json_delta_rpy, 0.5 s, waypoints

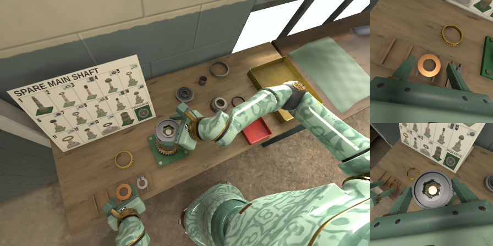R 527 97 224, 54 41 -74, 61 -79 1, 87. L 454 347 57, 66 -1 -75, 0 -100 1, 72. Base. Camera 369 205 783, 25 -28 -93, -56 -82 10

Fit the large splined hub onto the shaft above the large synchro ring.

{"right": {"position": {"x": -1.4, "y": -0.9, "z": -33.5}, "rotation": {"roll": 0.1, "pitch": -0.1, "yaw": 0.0}, "grip": 0.70}, "left": {"position": {"x": -0.3, "y": -0.1, "z": 0.2}, "rotation": {"roll": -0.1, "pitch": -0.1, "yaw": 0.0}}, "base": {"forward": 0.1, "left": 0.1, "turn_left": 0.0}}
